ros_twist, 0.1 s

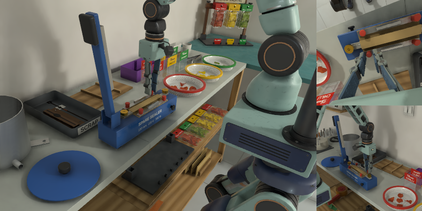R 435 4 886, 0 0 -100, 4 100 0, 22. Base. Camera -65 735 1307, 47 -74 -49, -82 -57 7

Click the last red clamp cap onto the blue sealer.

twist: {linear: {x: 0.000, y: 0.000, z: 0.000}, angular: {x: 0.00, y: 0.00, z: 0.00}}
gripper: {position: 0.028}
cmd_vel: {linear: {x: 0.000, y: 0.000}, angular: {z: 0.00}}
